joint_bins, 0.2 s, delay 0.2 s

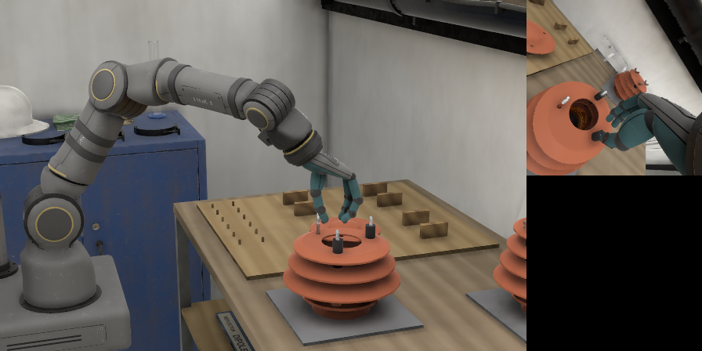R joints 0 26 -53 79 49 60 -59, 495 -277 187, -1 -7 -100, 100 -8 0, 18, tips 13 24 104, 20 55 105, 5 55 105. Torso joints 473. Base. Camera 40 -1457 628, 26 92 -28, 96 -28 -1

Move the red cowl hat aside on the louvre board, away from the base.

116 118 131 137 115 120 110 25 128 127 129 128 128 129 128 127 129 128 128 128 128
